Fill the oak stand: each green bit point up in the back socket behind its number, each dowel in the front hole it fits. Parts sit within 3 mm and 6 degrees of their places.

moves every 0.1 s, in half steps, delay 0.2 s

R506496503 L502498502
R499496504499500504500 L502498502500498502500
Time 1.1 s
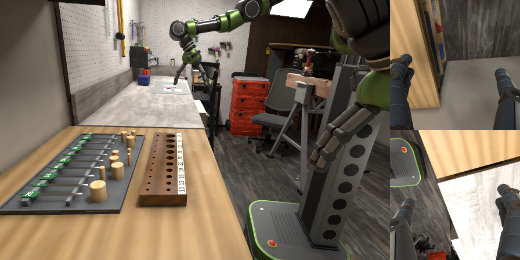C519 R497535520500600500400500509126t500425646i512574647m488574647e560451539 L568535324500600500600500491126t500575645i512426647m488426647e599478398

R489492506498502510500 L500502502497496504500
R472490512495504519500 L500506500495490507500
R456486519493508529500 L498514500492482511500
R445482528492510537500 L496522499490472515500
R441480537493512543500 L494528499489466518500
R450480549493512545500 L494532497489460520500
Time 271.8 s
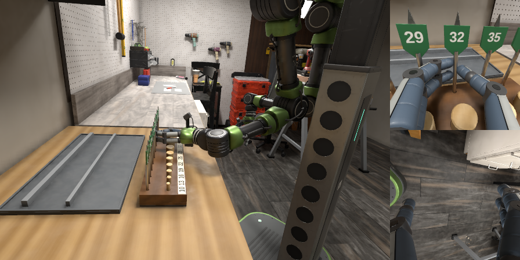C519 R581620574477593530471464589126t500425646i512574647m488574647e642552507 L470572440401506514514505599005t500512646i512489646m488490647e594543456

Li500496500m500496500
Li500499500
hold
hold
hold
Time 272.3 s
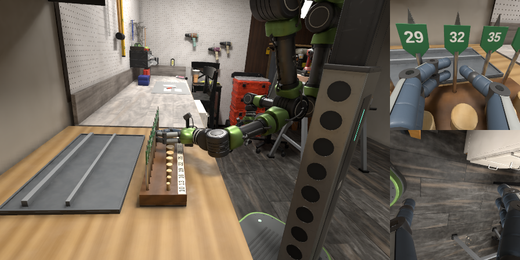C519 R581620574477593530471464589126t500425646i512574647m488574647e642552507 L470572440401506514514505599014t500516646i512485646m488486647e594543456

hold
Li500499500
hold
hold
hold
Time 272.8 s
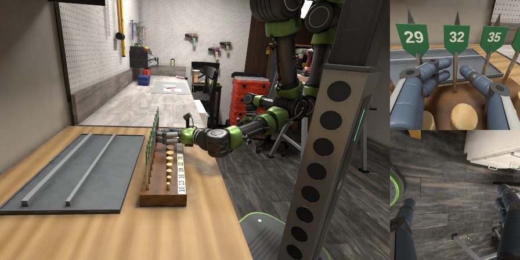C519 R581620574477593530471464589126t500425646i512574647m488574647e642552507 L470572440401506514514505599014t500516646i512485646m488485647e594543456

hold
hold
L517496497
L535490495
L555470497
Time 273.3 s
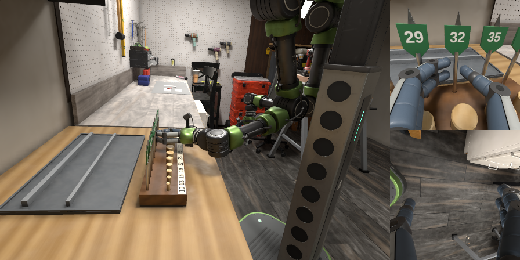C519 R581620574477593530471464589126t500425646i512574647m488574647e642552507 L470572440401506514514505599014t500516646i512485646m488485647e594543456

L567446501500498500500
L570418503
L568400507
L562394508
L553400509
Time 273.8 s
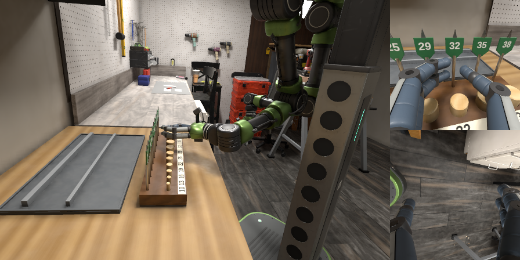C519 R581620574477593530471464589126t500425646i512574647m488574647e642552507 L480565440401507513513505599014t500516646i512485646m488485647e598538467

L541420507
L530440505500502502500
L518464503
L508482499
hold
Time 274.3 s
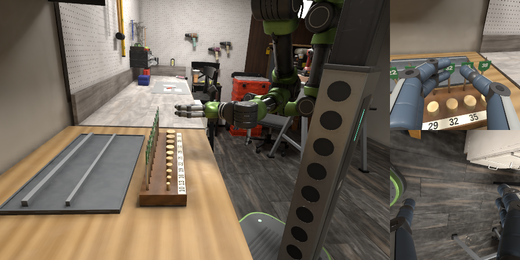C519 R581620574477593530471464589126t500425646i512574647m488574647e642552507 L490547442401507513513505599014t500516646i512485646m488485647e597530483

hold
hold
hold
Lt500503499i500497500m500496499
Lt500512499i500488500m500488499
Lt500520500i500481500m500480500
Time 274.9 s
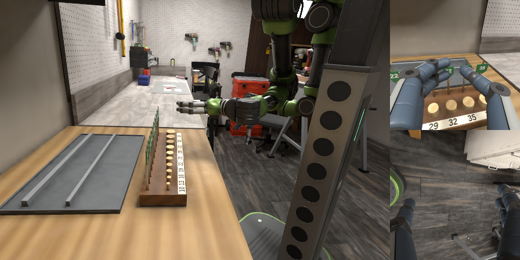C519 R581620574477593530471464589126t500425646i512574647m488574647e642552507 L491545442401506514514506599014t500516646i512485646m488485647e596529484

Lt500524500i500476500m500475500
hold
hold
Lm500496500
hold
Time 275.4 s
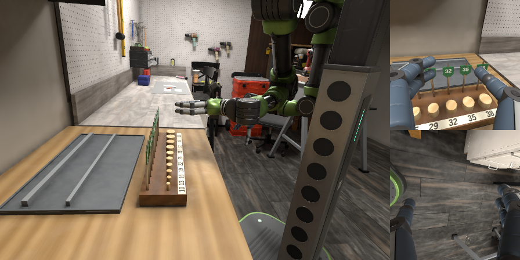C519 R581620574477593530471464589126t500425646i512574647m488574647e642552507 L491545442401506514514506599065t500542646i512460647m488459646e596529484

hold
hold
hold
hold
hold
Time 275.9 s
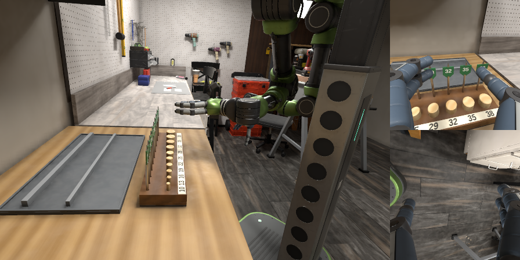C519 R581620574477593530471464589126t500425646i512574647m488574647e642552507 L491545442401506514514506599069t500544645i512458646m488457646e596529484

hold
hold
hold
hold
hold
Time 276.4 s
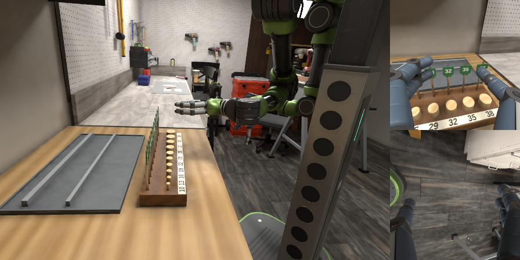C519 R581620574477593530471464589126t500425646i512574647m488574647e642552507 L491545442401506514514506599069t500544645i512458646m488457646e596529484

done
